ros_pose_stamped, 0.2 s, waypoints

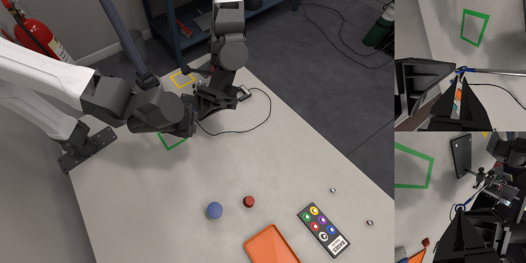R 252 -7 119, 8 73 -68, -48 63 61, 2. L 276 20 117, 31 -67 -68, 17 74 -65, 13. Camera 526 -152 584, -40 26 -88, 63 77 -6
right_pose: {position: {x: 0.2518, y: -0.0067, z: 0.1192}, orientation: {x: -0.213, y: 0.892, z: 0.375, w: 0.133}}
right_gripper: {position: 0.0019}
left_pose: {position: {x: 0.2757, y: 0.0198, z: 0.1166}, orientation: {x: 0.022, y: 0.916, z: -0.360, w: 0.178}}
left_gripper: {position: 0.0127}

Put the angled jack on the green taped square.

right_pose: {position: {x: 0.2518, y: -0.0072, z: 0.1191}, orientation: {x: -0.215, y: 0.893, z: 0.372, w: 0.134}}
right_gripper: {position: 0.0000}
left_pose: {position: {x: 0.2847, y: 0.0308, z: 0.1256}, orientation: {x: 0.023, y: 0.918, z: -0.352, w: 0.179}}
